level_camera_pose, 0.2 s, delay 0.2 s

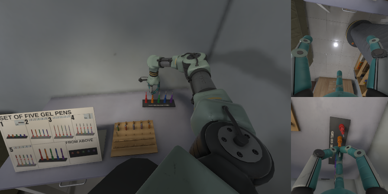R 55 551 660, 0 100 0, 37 0 93, 3, tips 0 -9 146, 8 5 146, -9 5 146. L -426 299 -37, -1 100 0, 71 1 70, 142, tips 0 82 147, 71 -41 147, -71 -41 147. Base. Head -45 42. Camera 668, 0 67 74, 100 0 0
R514638415500600500537500593003t500500500i500500500m500500500 L393575241499600500571501570142t500500500i500500500m500500500 B500500500 E500500

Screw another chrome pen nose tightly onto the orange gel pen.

R514638415500600500433500574000t499513493i483492489m518489488 L394575241
